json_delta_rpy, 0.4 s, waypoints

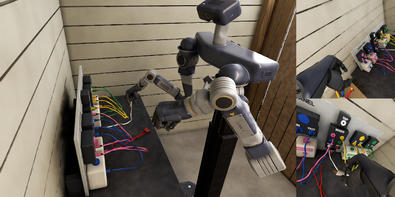R 403 -309 280, 10 12 -99, 87 -50 2, 10, tips 15 34 124, 24 58 125, 7 59 125, -10 42 56, -22 42 51. L 406 344 585, 12 -25 -96, -88 43 -22, 12, tips 15 -28 124, 16 -66 125, 6 -44 75, -10 -40 66, -21 -39 59. Base. Camera 598 864 1014, -22 -83 -51, -97 24 2

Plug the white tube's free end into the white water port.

{"right": {"position": {"x": 12.8, "y": -22.9, "z": 62.1}, "rotation": {"roll": 5.5, "pitch": 6.2, "yaw": -12.3}, "grip": 0.00, "thumb": {"thumb_x": 2.0, "thumb_y": 18.0, "thumb_z": -6.0}, "index": {"index_x": -1.6, "index_y": -8.2, "index_z": -3.0}, "middle": {"middle_x": -1.0, "middle_y": -9.0, "middle_z": -4.0}, "ring": {"ring_x": -0.2, "ring_y": 0.2, "ring_z": -0.1}, "little": {"little_x": 0.4, "little_y": 0.0, "little_z": -0.2}}, "left": {"position": {"x": 0.4, "y": -1.3, "z": 0.5}, "rotation": {"roll": 0.1, "pitch": 0.0, "yaw": 0.0}, "thumb": {"thumb_x": 0.2, "thumb_y": -0.4, "thumb_z": 0.0}, "index": {"index_x": -0.2, "index_y": 0.1, "index_z": 0.0}, "middle": {"middle_x": -0.1, "middle_y": 0.0, "middle_z": -0.1}, "ring": {"ring_x": -0.1, "ring_y": -0.1, "ring_z": -0.6}, "little": {"little_x": 0.6, "little_y": 0.0, "little_z": -0.8}}, "base": {"forward": -0.1, "left": 0.0, "turn_left": 0.0}}
